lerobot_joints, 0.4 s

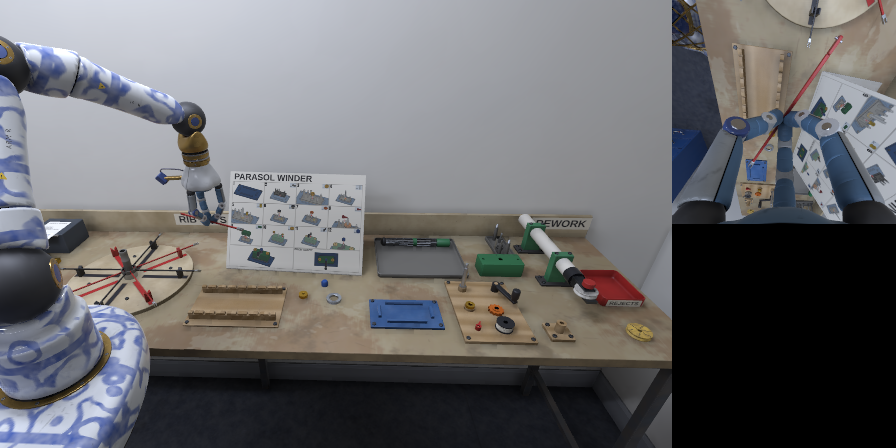R joints -31 34 -61 107 34 60 -22, 475 -121 235, 0 -1 -100, 92 -39 1, 0, tips 0 -9 147, 5 5 146, -5 5 146. Torso joints 591. Base. Camera -345 -481 681, 87 4 -49, 4 -100 -1
{"j1.pos": -30.6, "j2.pos": 33.9, "j3.pos": -61.4, "j4.pos": 106.8, "j5.pos": 33.8, "j6.pos": 59.8, "j7.pos": -21.7, "grip.pos": 0, "thumb_x.pos": 0.0, "thumb_y.pos": -9.3, "thumb_z.pos": 146.6, "index_x.pos": 5.4, "index_y.pos": 4.6, "index_z.pos": 145.7, "middle_x.pos": -5.4, "middle_y.pos": 4.6, "middle_z.pos": 145.6, "t1.pos": 590.8, "forward.pos": 0.0, "left.pos": 0.0, "turn_left.pos": 0.0}

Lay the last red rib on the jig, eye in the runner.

{"j1.pos": -35.1, "j2.pos": 31.6, "j3.pos": -48.3, "j4.pos": 101.7, "j5.pos": 27.3, "j6.pos": 59.1, "j7.pos": -46.3, "grip.pos": 6, "thumb_x.pos": 0.0, "thumb_y.pos": 7.1, "thumb_z.pos": 137.1, "index_x.pos": -12.4, "index_y.pos": -7.2, "index_z.pos": 131.9, "middle_x.pos": 12.5, "middle_y.pos": -7.1, "middle_z.pos": 132.3, "t1.pos": 590.8, "forward.pos": -0.1, "left.pos": 0.3, "turn_left.pos": 0.0}
